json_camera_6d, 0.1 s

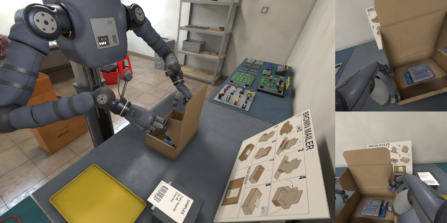R -33 44 624, 51 34 79, 71 34 -61, 31, tips 15 24 124, 23 70 125, 6 71 125, -10 40 66, -22 39 59. L 71 -6 824, -25 93 27, -89 -33 31, 50, tips 15 -14 124, 23 -78 125, 6 -79 125, -10 -40 66, -22 -39 60. Base. Camera 557, 5 -81 -58
{"right": {"position": [-0.033, 0.044, 0.624], "rotation": [0.482, -0.874, 0.068, 0.711, 0.345, -0.613], "gripper": 0.031, "thumb": [0.015, 0.024, 0.124], "index": [0.023, 0.070, 0.125], "middle": [0.006, 0.071, 0.125], "ring": [-0.010, 0.040, 0.066], "little": [-0.022, 0.039, 0.059]}, "left": {"position": [0.071, -0.006, 0.824], "rotation": [-0.376, 0.159, -0.913, -0.891, -0.332, 0.310], "gripper": 0.050, "thumb": [0.015, -0.014, 0.124], "index": [0.023, -0.078, 0.125], "middle": [0.006, -0.079, 0.125], "ring": [-0.010, -0.040, 0.066], "little": [-0.022, -0.039, 0.060]}, "base": [0.000, 0.000, 0.000]}

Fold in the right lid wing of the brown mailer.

{"right": {"position": [-0.026, 0.019, 0.614], "rotation": [0.484, -0.848, 0.214, 0.768, 0.294, -0.569], "gripper": 0.034, "thumb": [0.015, 0.022, 0.125], "index": [0.023, 0.071, 0.125], "middle": [0.006, 0.072, 0.125], "ring": [-0.010, 0.040, 0.066], "little": [-0.021, 0.039, 0.059]}, "left": {"position": [0.069, 0.002, 0.831], "rotation": [-0.374, 0.166, -0.912, -0.889, -0.343, 0.303], "gripper": 0.051, "thumb": [0.010, -0.014, 0.124], "index": [0.023, -0.079, 0.126], "middle": [0.006, -0.079, 0.126], "ring": [-0.010, -0.040, 0.066], "little": [-0.021, -0.039, 0.060]}, "base": [0.000, 0.000, 0.000]}
